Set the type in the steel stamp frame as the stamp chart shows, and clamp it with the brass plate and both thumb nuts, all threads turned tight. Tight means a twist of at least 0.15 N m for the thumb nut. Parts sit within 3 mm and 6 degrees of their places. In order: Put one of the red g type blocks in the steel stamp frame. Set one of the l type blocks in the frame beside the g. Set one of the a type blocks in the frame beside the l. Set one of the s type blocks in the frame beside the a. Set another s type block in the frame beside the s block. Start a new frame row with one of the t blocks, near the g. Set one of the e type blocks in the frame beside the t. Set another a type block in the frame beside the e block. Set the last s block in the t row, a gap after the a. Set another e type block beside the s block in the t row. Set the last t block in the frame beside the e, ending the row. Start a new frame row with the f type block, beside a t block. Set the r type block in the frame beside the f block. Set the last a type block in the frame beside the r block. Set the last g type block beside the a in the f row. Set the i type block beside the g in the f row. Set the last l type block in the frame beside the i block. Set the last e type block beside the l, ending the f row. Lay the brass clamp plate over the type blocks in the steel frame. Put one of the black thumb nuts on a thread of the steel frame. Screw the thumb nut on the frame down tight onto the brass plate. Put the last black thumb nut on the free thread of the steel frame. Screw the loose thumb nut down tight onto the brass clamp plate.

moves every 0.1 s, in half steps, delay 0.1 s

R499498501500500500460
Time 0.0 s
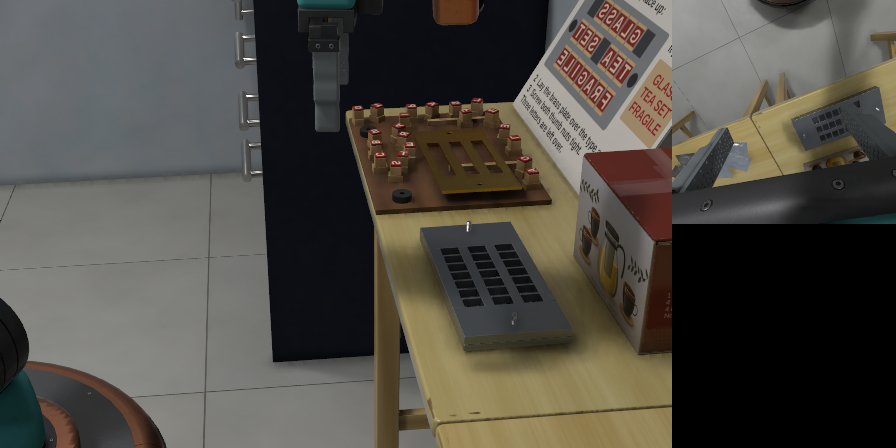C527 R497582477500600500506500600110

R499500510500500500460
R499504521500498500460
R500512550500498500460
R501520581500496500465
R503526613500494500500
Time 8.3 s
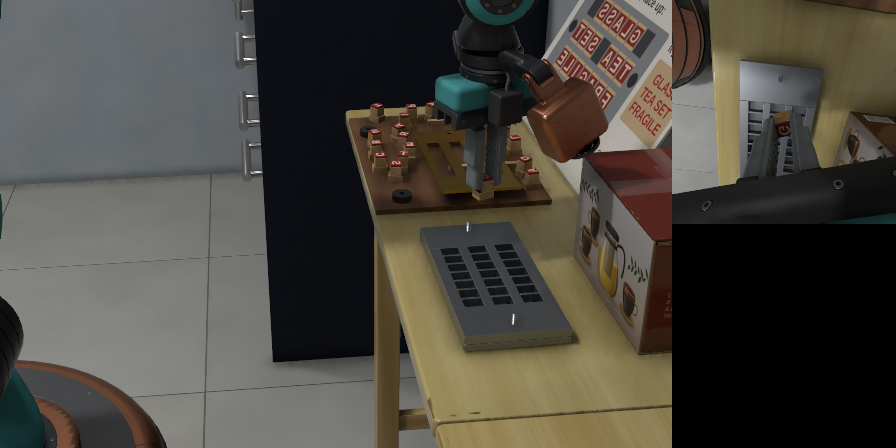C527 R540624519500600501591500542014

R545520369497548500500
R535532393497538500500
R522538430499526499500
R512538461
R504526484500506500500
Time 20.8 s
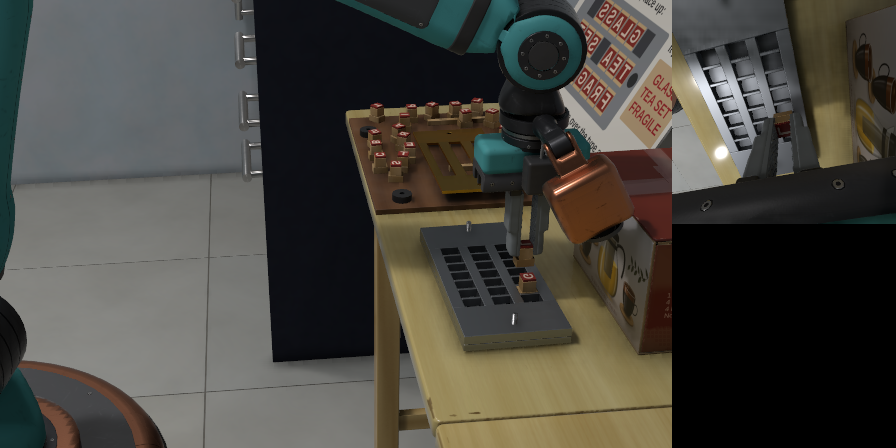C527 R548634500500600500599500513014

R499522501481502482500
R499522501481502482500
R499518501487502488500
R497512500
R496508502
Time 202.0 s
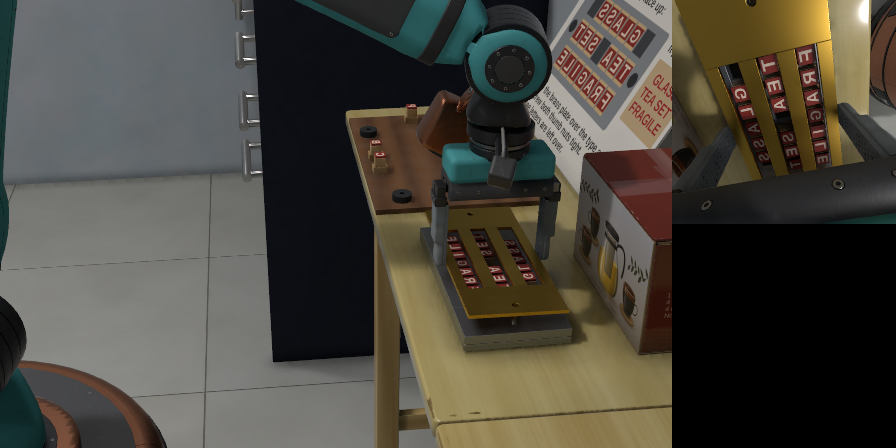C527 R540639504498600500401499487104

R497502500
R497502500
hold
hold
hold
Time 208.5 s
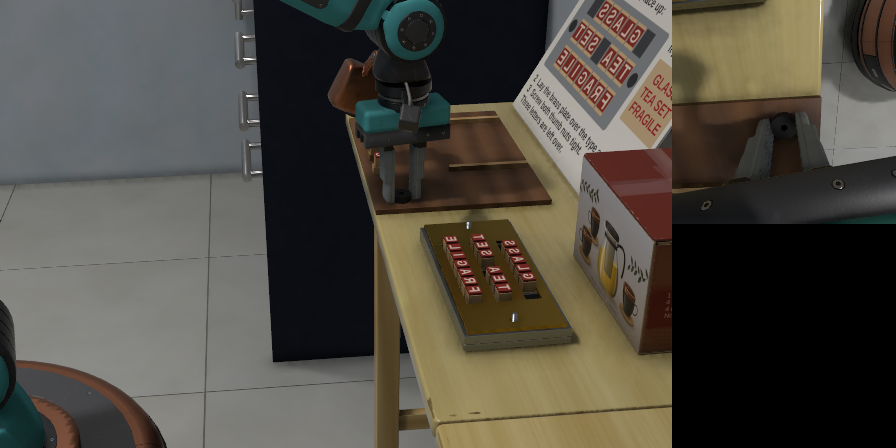C527 R517645557500600500404500473024

R499466499
R501440493
R504422482
R514422453500498500500
R523430420500496500500
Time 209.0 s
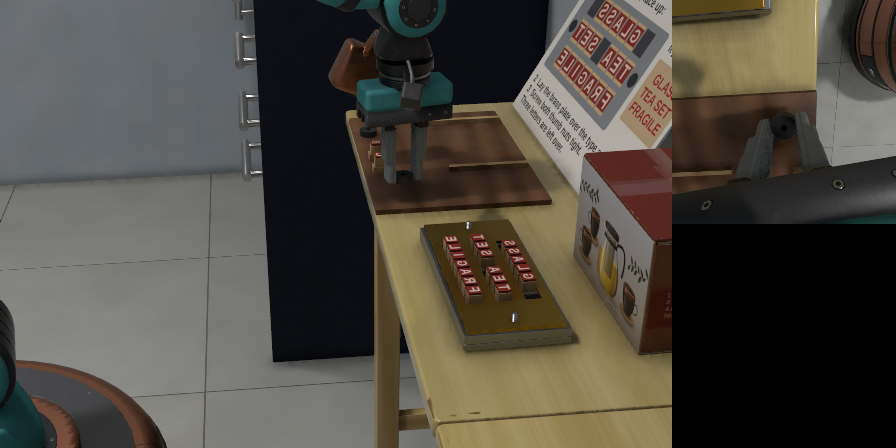C527 R518636556500600500404500473024

R534444386500494500500
R542454363500494500500
R546462350499494499500
R547470346497494500500
R548474345497492500500
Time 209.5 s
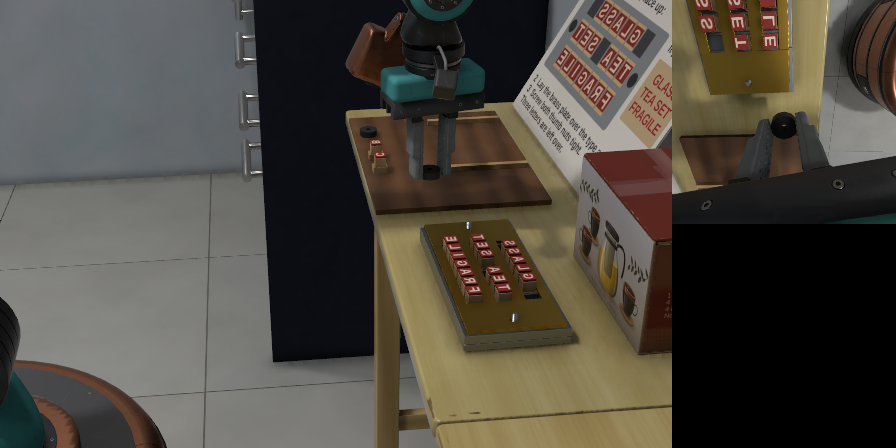C527 R526626532500600501405500469024

R550480343497492500500
R550482343499492499500
R548488342499492499500
R547492343
R547498349497494500500
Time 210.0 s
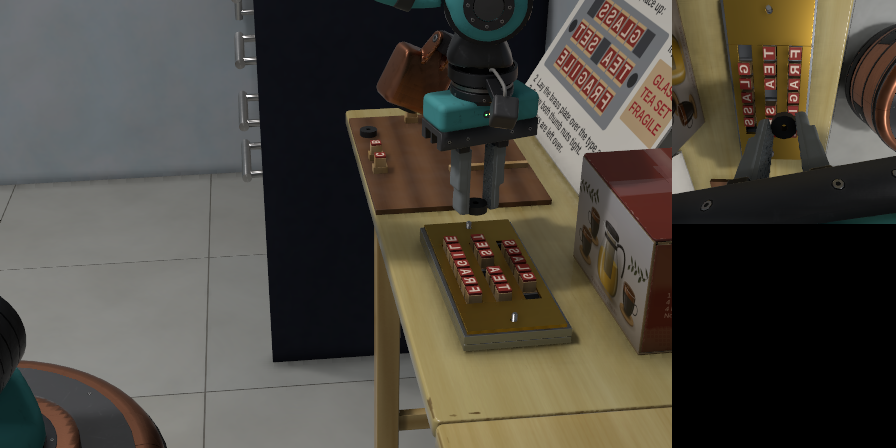C527 R536623501500600501407500463024

R539512372497494500500
R531526400
R518538437
R509538467
R503528489
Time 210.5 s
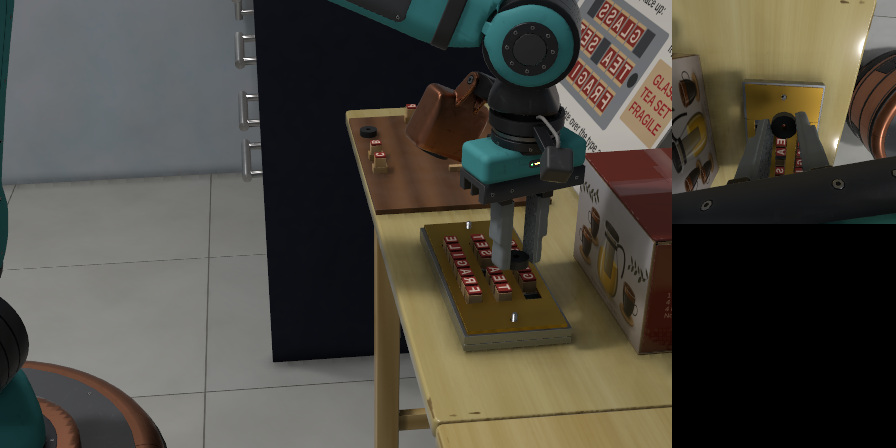C527 R543627479500600500408500461024

R500514497
hold
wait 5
R497498503
hold
hold
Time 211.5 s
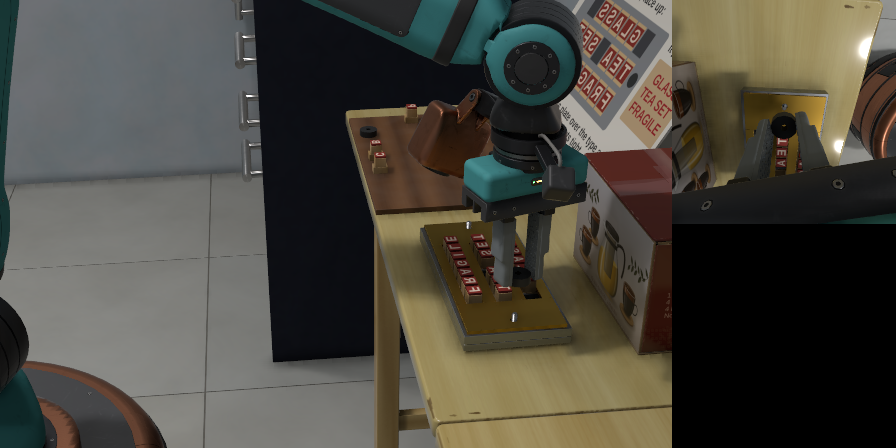C527 R543630478500600500408500461024

R499498501
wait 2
R499506501
R497516500
R497530500500498500500
R499538499
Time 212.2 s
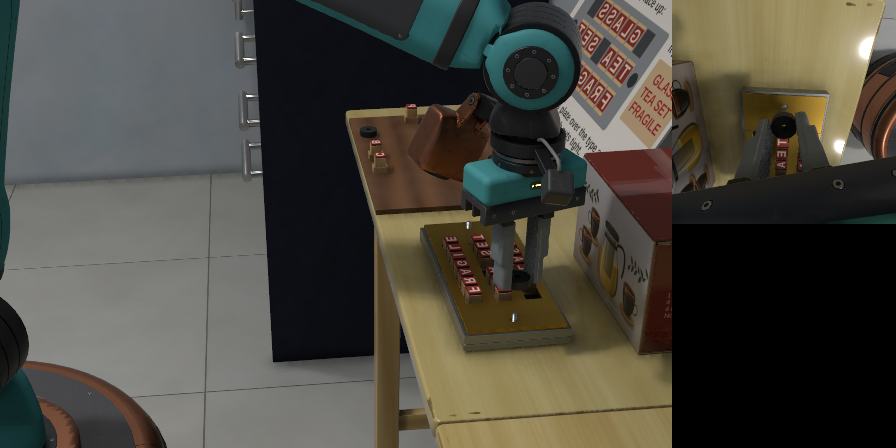C527 R543631479500600500408500461024

R500538500
R500532500
R499524501
R497518500
R497514500
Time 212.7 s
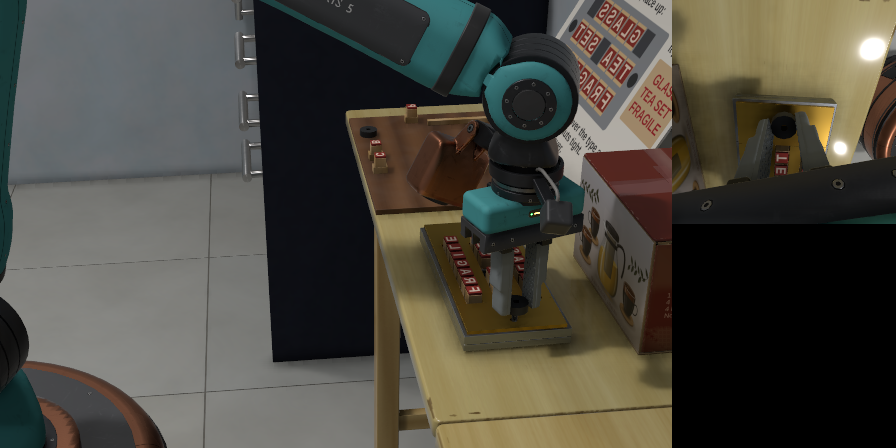C527 R543638478500600500408500460024

R497512500500502500500
R499508501500506500500
R499502501500512500500
R499502501500524500500
R499502501500538500500
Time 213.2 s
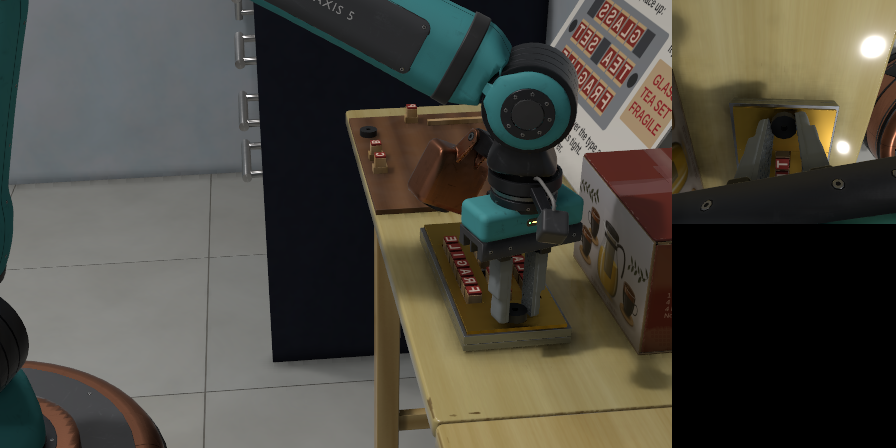C527 R543640478500600500407500463024

R499502501500546500500
R499502501501550499500
R499502501501548499500
R499502501500544500500
R499502501500532500500
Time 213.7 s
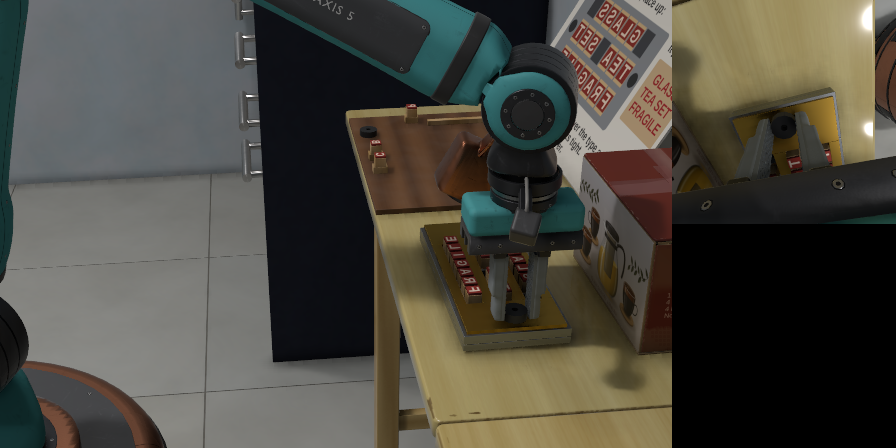C527 R543640478500600500400500493024

hold
hold
hold
hold
R499502501500500500510
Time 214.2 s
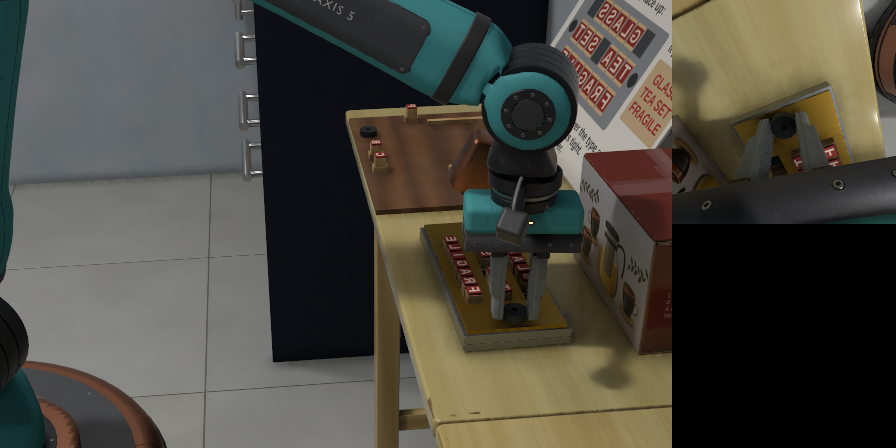C527 R543640478500600500400500504024

R499502501500500500505
hold
R501494501
R506492503
R507494515
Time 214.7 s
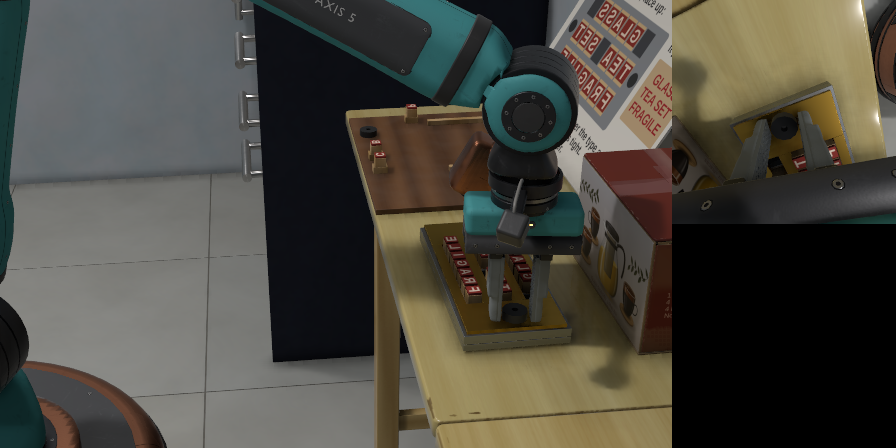C527 R543641478500600500400500504029

R504496528
R495496528
R489496517
R487496493
R488498475
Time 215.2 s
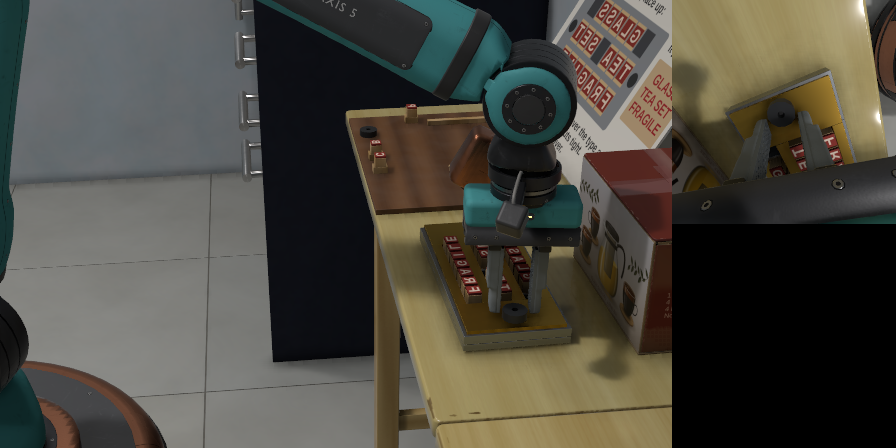C527 R543640482500600500400500504029

R493498461
R496498458
R502498466
R508498483
R510498507
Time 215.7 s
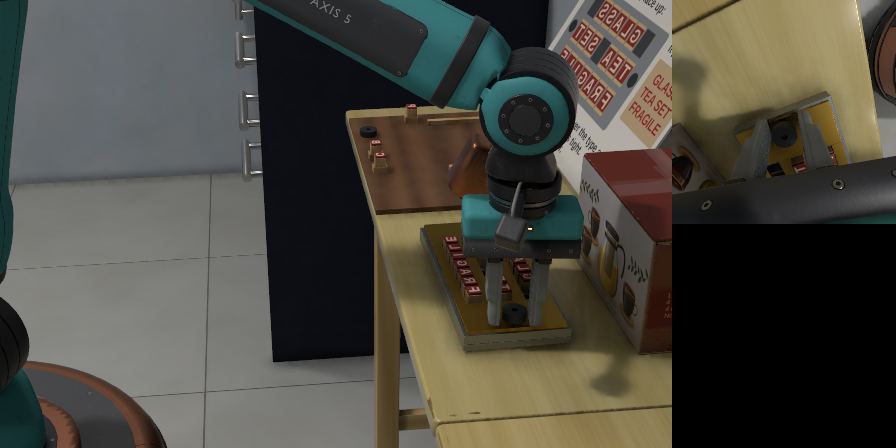C527 R542640475500600500400500504029

R508498527
R503498541
R503498547
R497498535
R491498519
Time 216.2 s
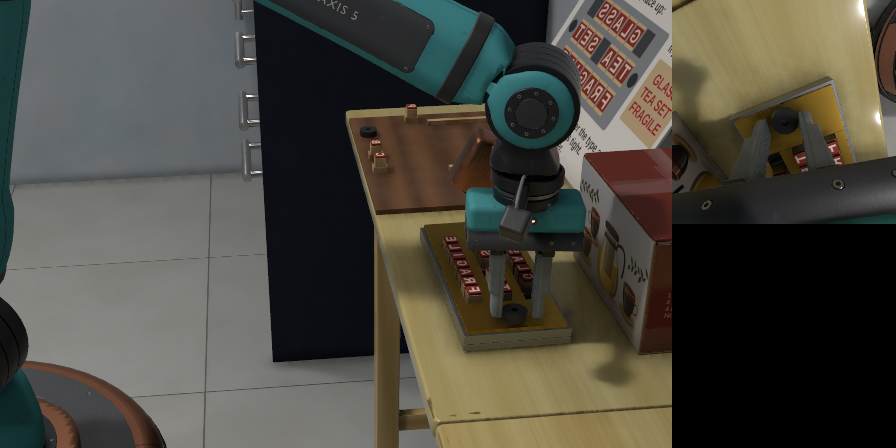C527 R543641480499600500400499504030

R487498496
R488498475
R492498462
R496498458
R502498466
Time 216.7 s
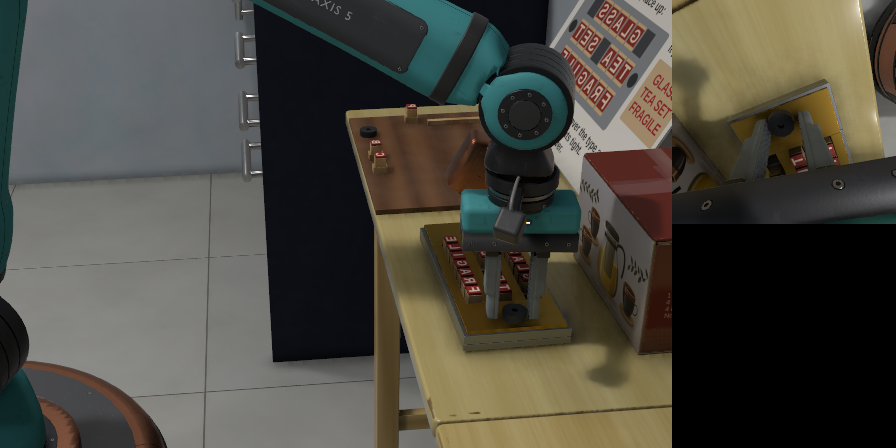C527 R542641478500600500400500504030

R508498483
R510498507
R508498527
R504498540
R503496544
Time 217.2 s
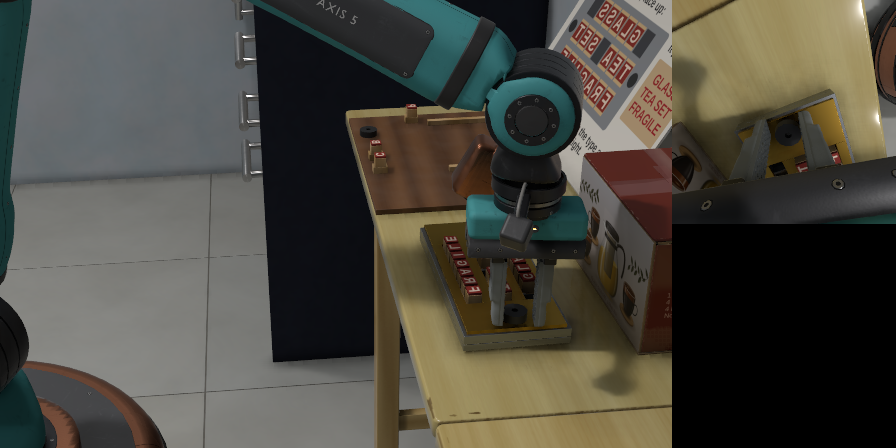C527 R543641477499600500400499504030

R497496535
R489496520
R487496496
R488498475
R493500461
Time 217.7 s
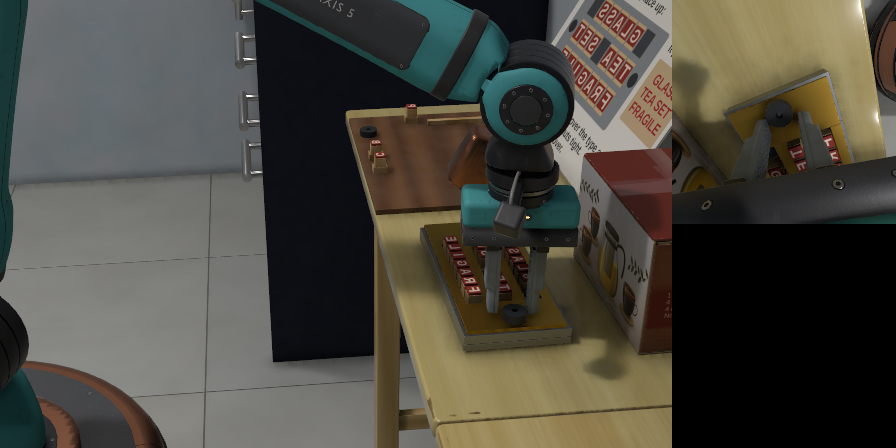C527 R542640481500600500400500504030

R495500456
R502500466
R508498483
R510498507
R508498527
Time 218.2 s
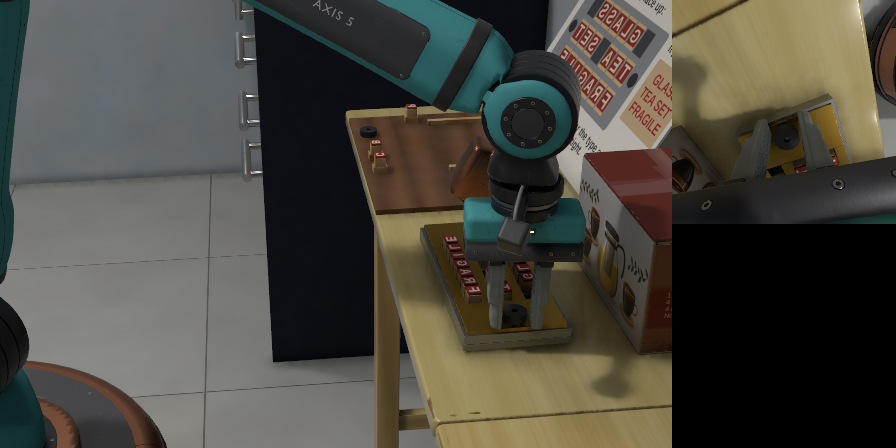C527 R543641475500600500400500504029

R505498541
R503498547
R497498535
R489496520
R487496496
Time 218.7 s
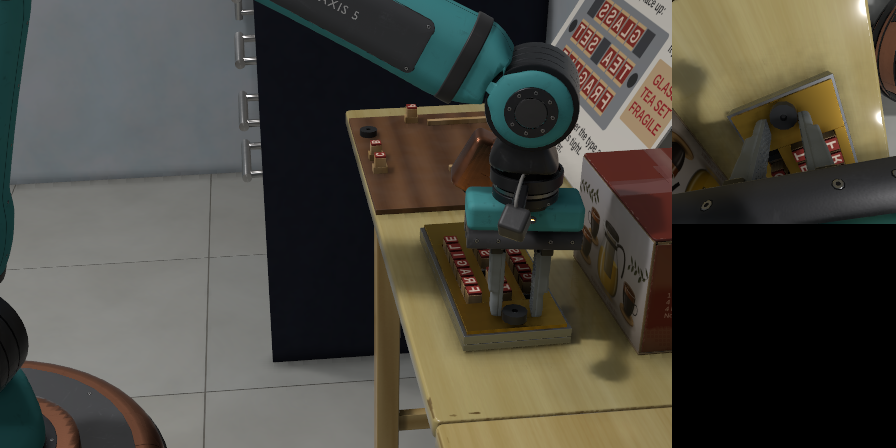C527 R543641481499600500400499504029

R488496475
R493498461
R496500458
R502500466
R508498483
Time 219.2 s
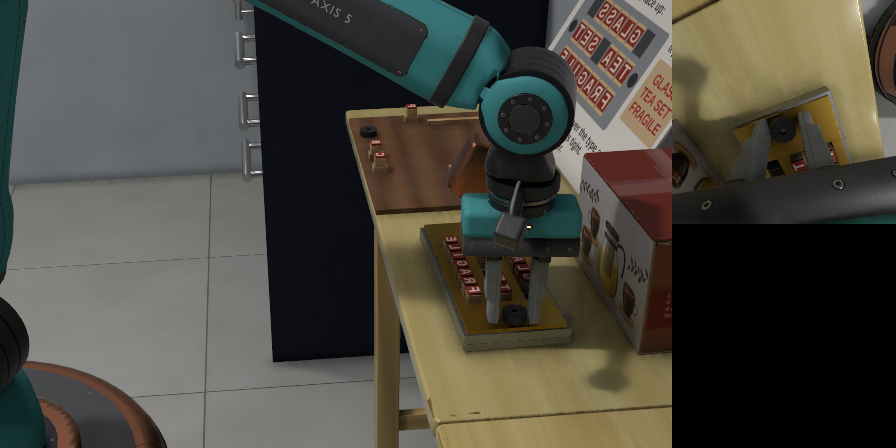C527 R542641476500600500400500504029

R510498507
R508498527
R504498540
R504498545
R497498535
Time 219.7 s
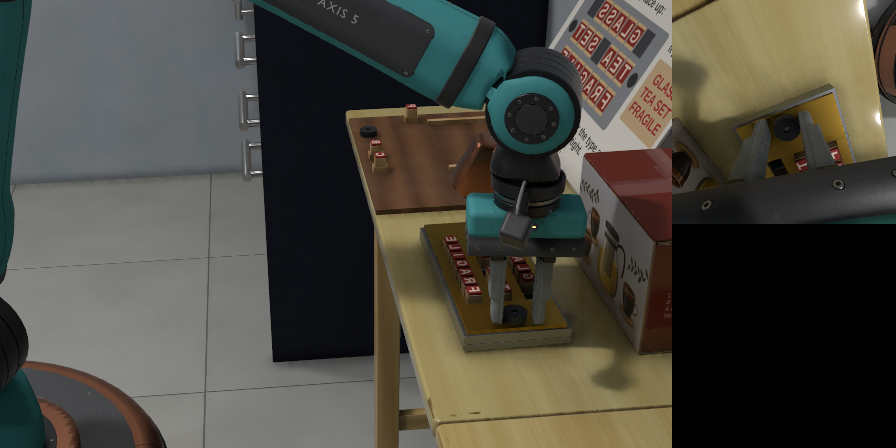C527 R543641479499600500400499504030

R489498520
R487496496
R488496478
R496498475
R502498483
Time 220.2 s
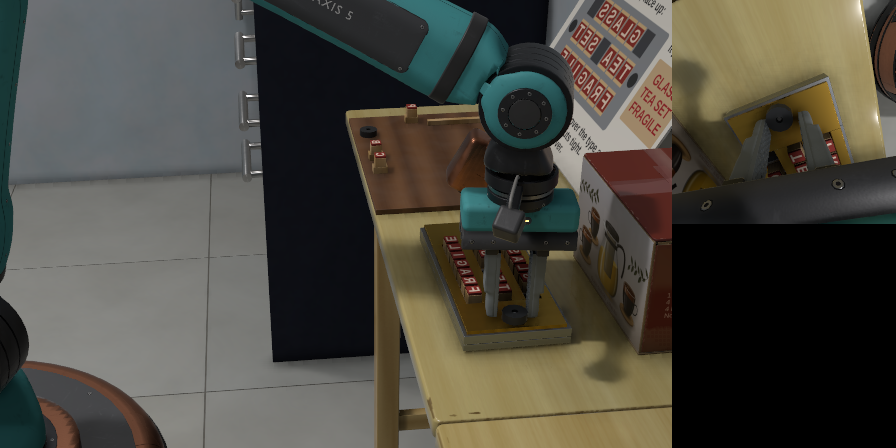C527 R542641480500600500400500504030

hold
hold
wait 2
R503498500
R506496503
R506496514
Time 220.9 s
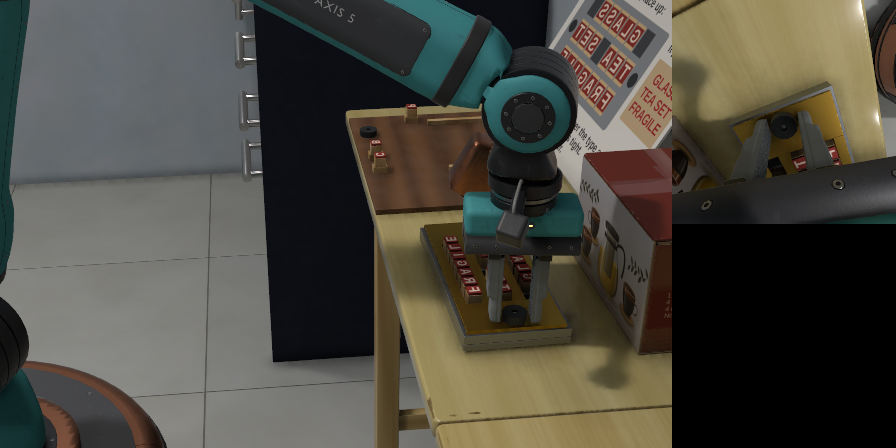C527 R543641478500600500400500504029

R502496527
R496496527
R489496517
R487498496
R489498476
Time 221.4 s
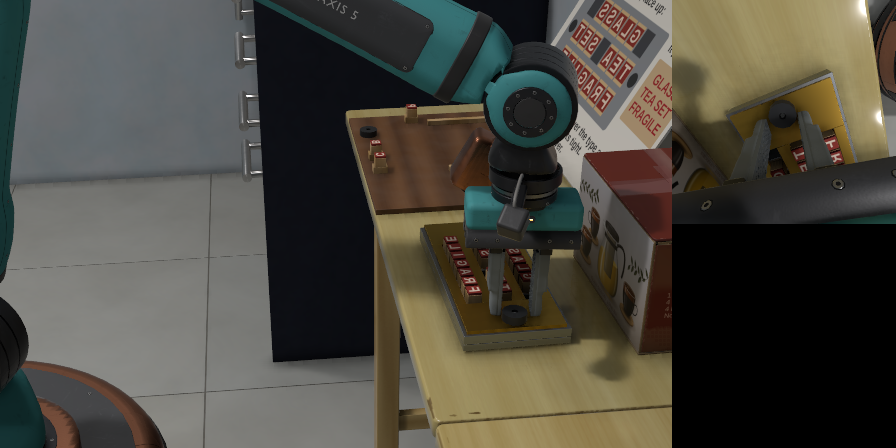C527 R543641482499600500400499504029

R493498461
R495498456
R502498466
R508498483
R510498507
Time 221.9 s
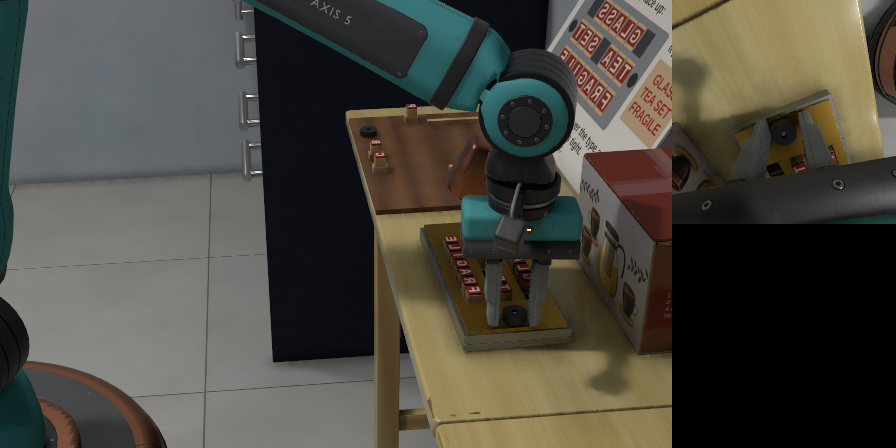C527 R542641476500600500400500504029

R508498527
R504498540
R501498545
R497498535
R489498520
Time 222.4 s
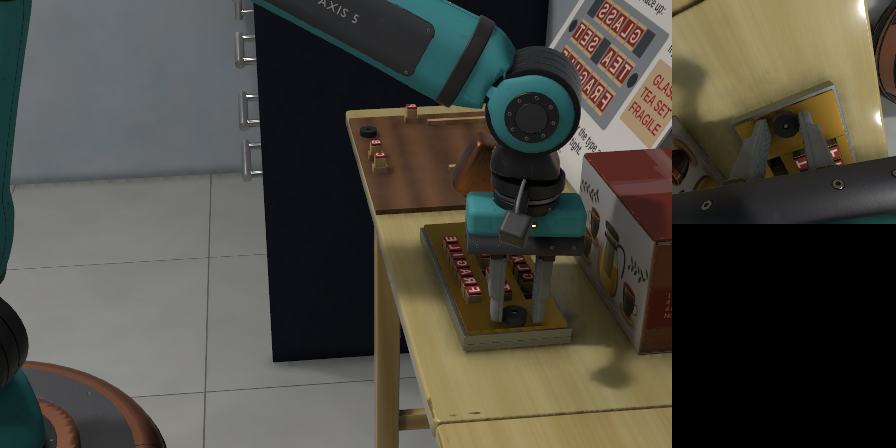C527 R543641479499600500400499504030

R487498496
R488496475
R493498461
R496498458
R502498466
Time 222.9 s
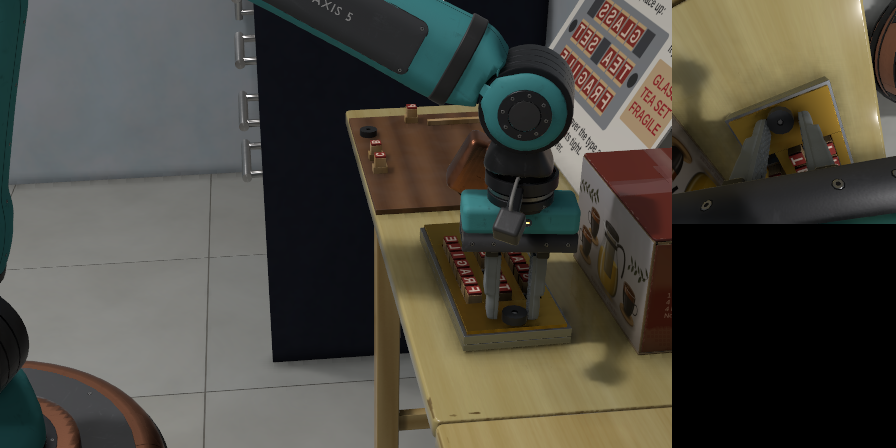C527 R542641479500600500400500504030

R508498483
R510498507
R508498527
R504498540
R501498545
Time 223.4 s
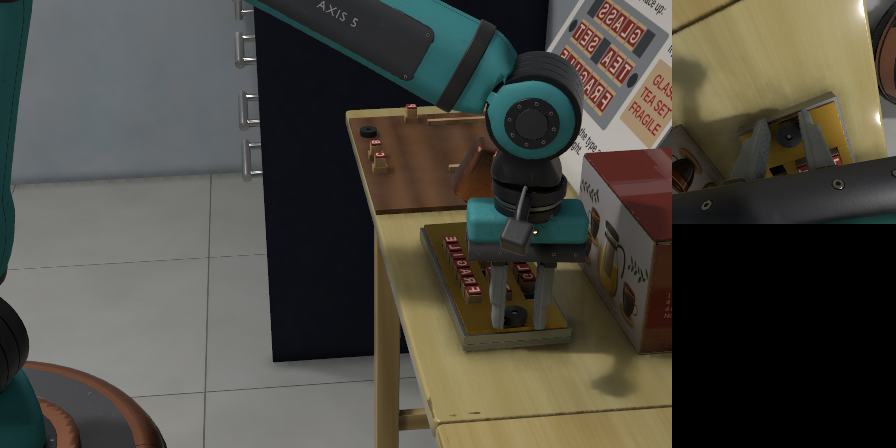C527 R543641476499600500400499504030

R497498535
R489498520
R487498496
R488496475
R493498461
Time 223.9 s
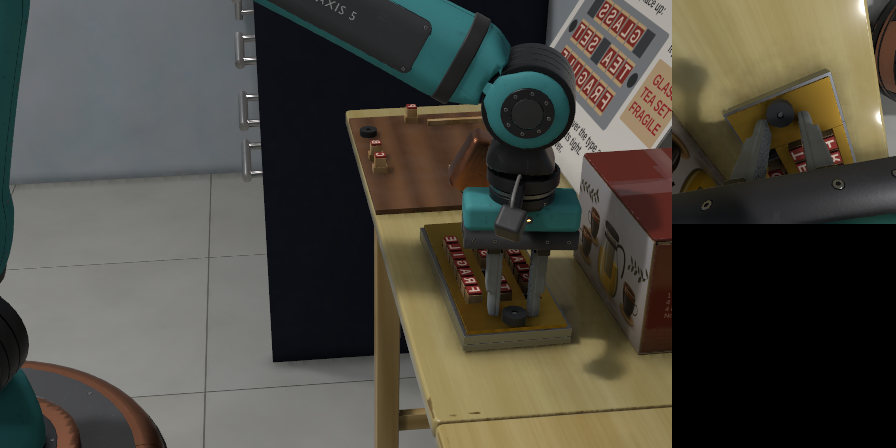C527 R542641482500600500400500504029

R496498458
R502498466
R508498483
R510498507
R508498527
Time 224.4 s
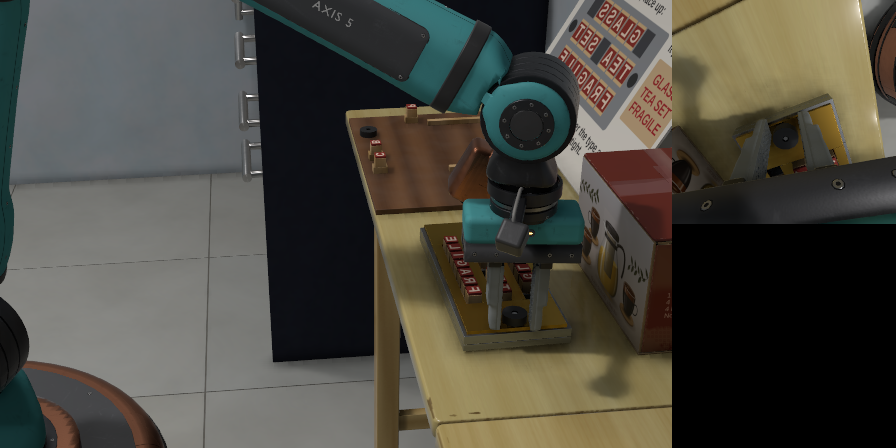C527 R542641475500600500400500504029

R504498540
R501498545
R497498535
R489496520
R487496496
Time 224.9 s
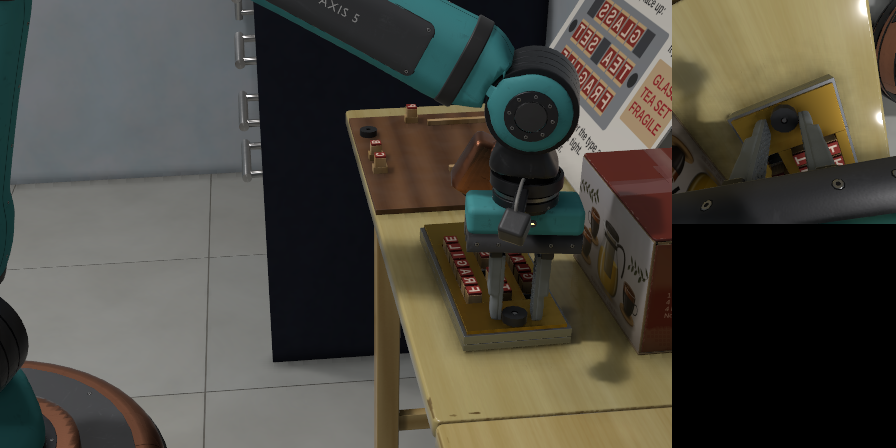C527 R543642481499600500400499504029

R488496475
R493498461
R496500458
R502498466
R509498481
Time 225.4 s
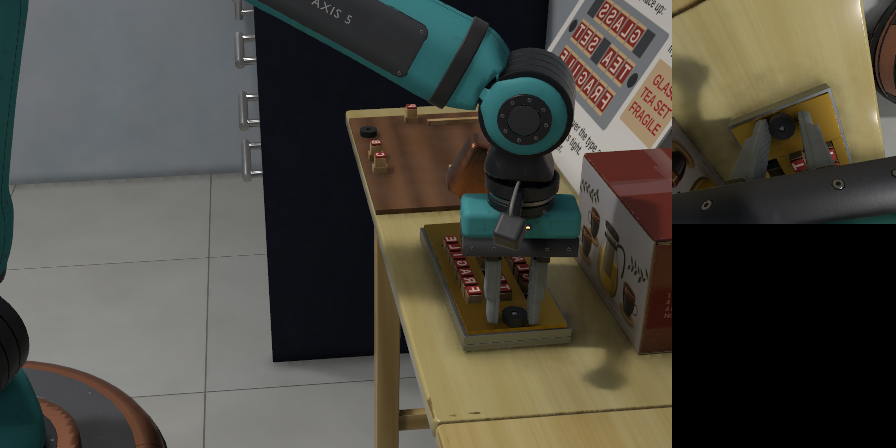C527 R542641477500600500400500504030

R510498507
R508498524
R499498527
R496496521
hold
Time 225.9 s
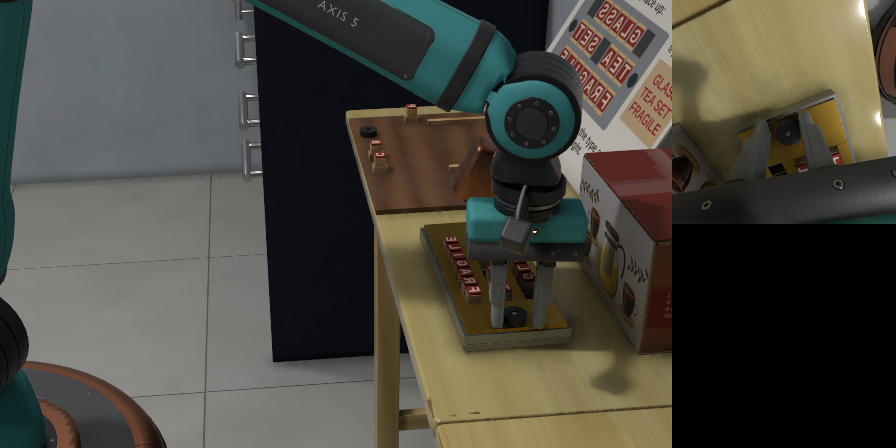C527 R543642477499600500400499504030

R496496504
hold
R497498500
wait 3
R497498500
hold
R497498500500502500483
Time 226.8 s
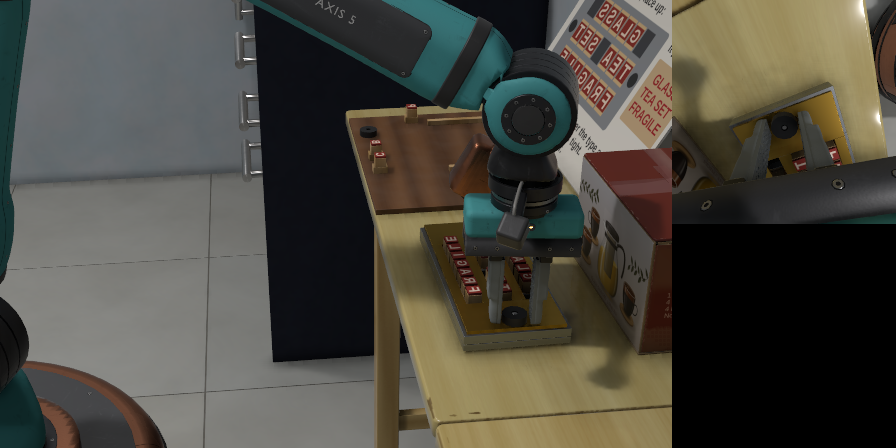C527 R543641478500600500400500504029

hold
hold
hold
R499496501500504500500
R499496501500518500500
R499496501500536500500
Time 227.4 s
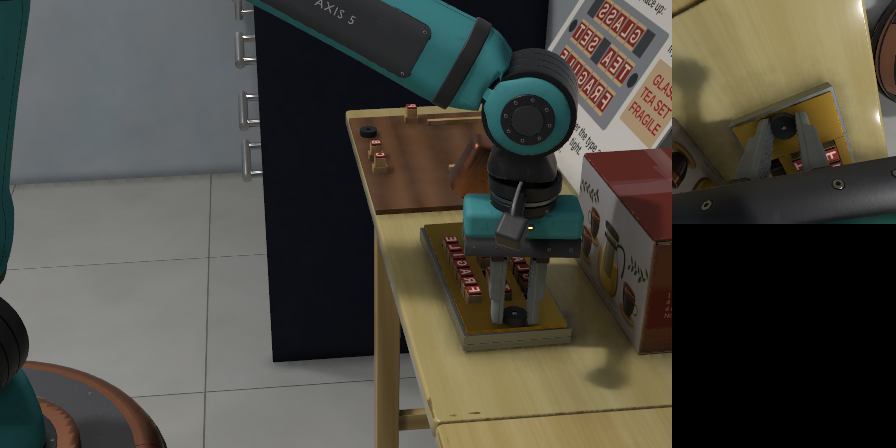C527 R543641478500600500400500505024

R499496501500548500500
R499496501500554500500
R499496501500552500500
R499496501499548499500
R497496500499534499500
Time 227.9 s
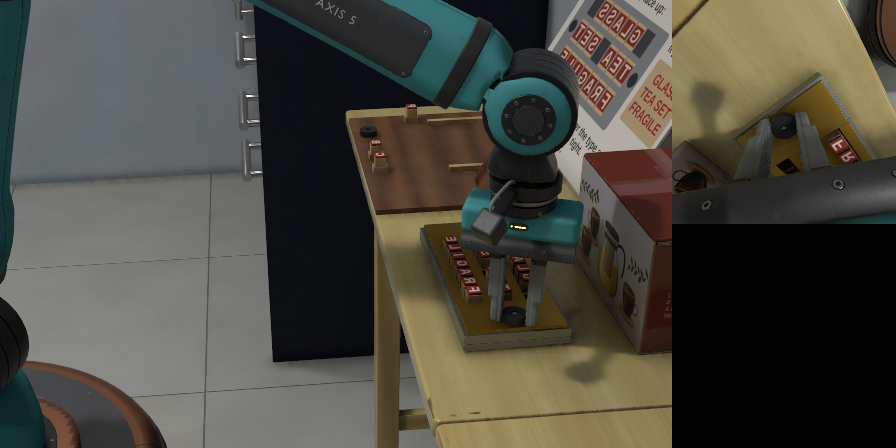C527 R543641478499600500406499533024

hold
hold
hold
hold
R497498500500502500510
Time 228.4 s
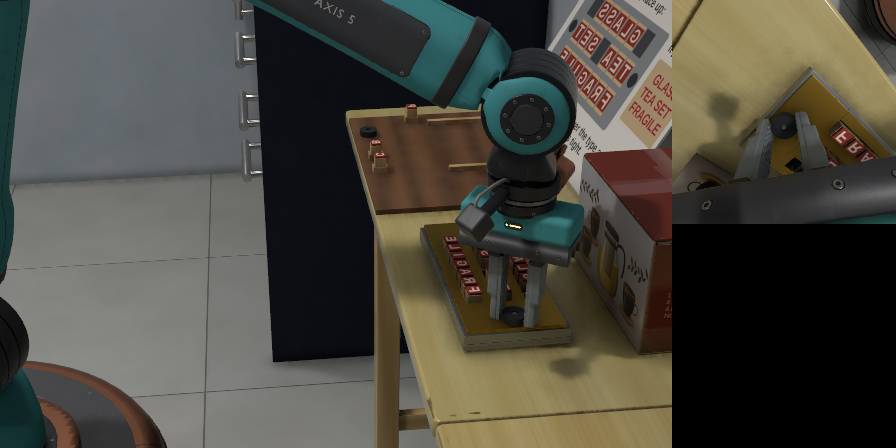C527 R543641478500600500411500546025

R497498500500502500509
hold
R499498501
R499494501
R499482501
R499466504
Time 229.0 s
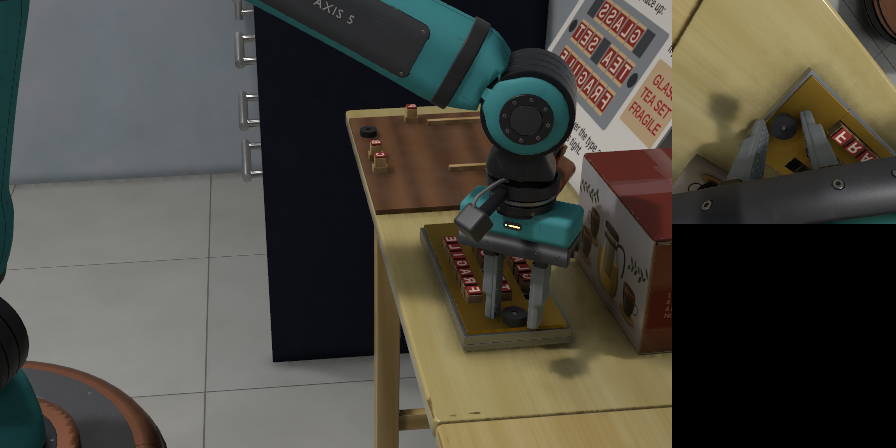C527 R542641478500600500411500546034

R493450519
R488440541
R477446580
R469456617
R460470647
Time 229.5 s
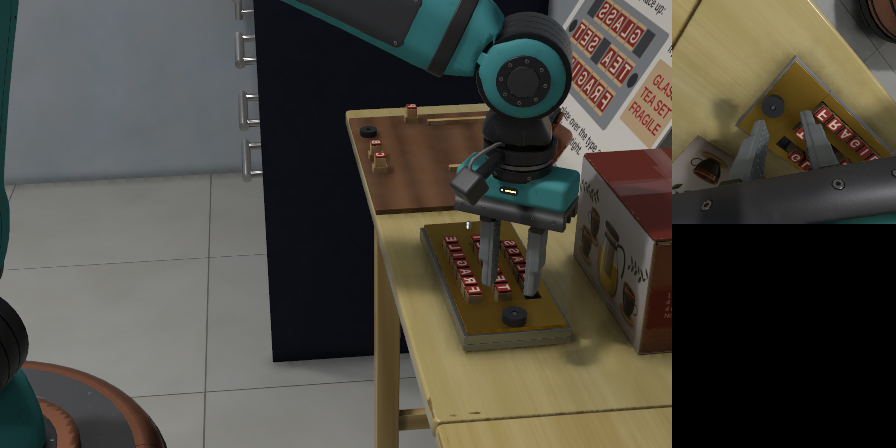C527 R541633484500600500411500546034

R456480660
R453484665
R453488665
R455490667
R454492668
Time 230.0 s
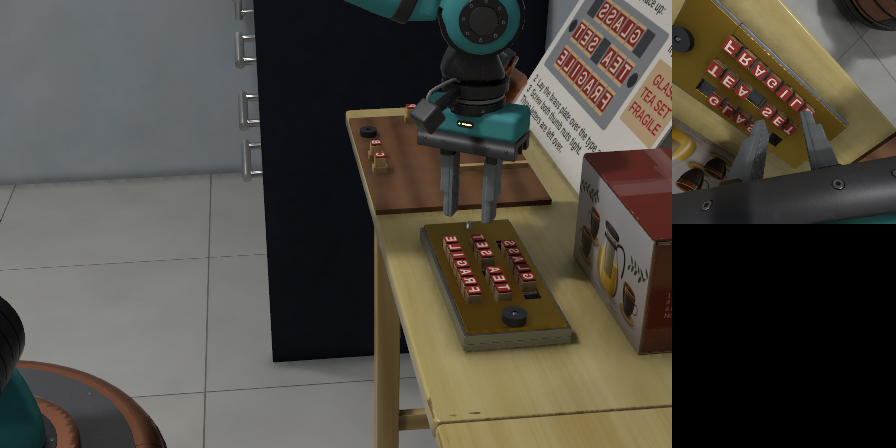C527 R533628515500600499411501546034

R452494667
R452494667
R453498665
R455498667503498500500
R455500667
